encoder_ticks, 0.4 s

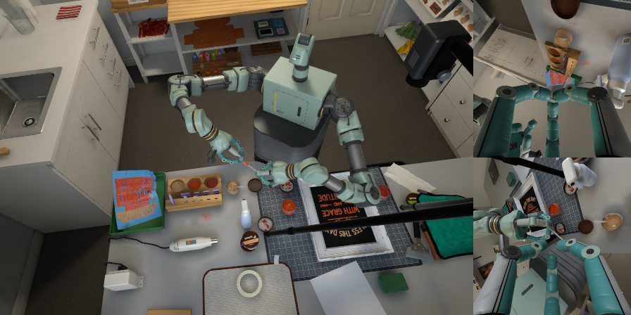R joints 109 37 -86 95 -72 88 -39, 460 -49 327, -15 62 -77, -34 -76 -55, 19, tips 0 -17 147, 15 8 147, -15 9 147. L joints 62 41 -45 126 -115 80 125, 442 30 229, 19 -79 -58, 38 60 -70, 6, tips 0 10 130, 11 -4 131, -11 -5 131. Torso joints 263. Base. Camera 945 308 1280, -43 -33 -84, -52 85 -7
3286,2474,1066,3134,1225,3046,1605,19,0,-17,147,15,8,147,-15,9,147,2752,2512,1535,3482,734,2959,3476,6,0,10,130,11,-4,131,-11,-5,131,263,0,0,2048

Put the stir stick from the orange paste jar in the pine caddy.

3282,2477,1067,3149,1225,3031,1629,19,0,-18,147,15,8,147,-15,9,147,2544,2526,1649,3480,849,2729,3351,0,0,9,130,4,-3,127,-5,-3,128,263,0,0,2048
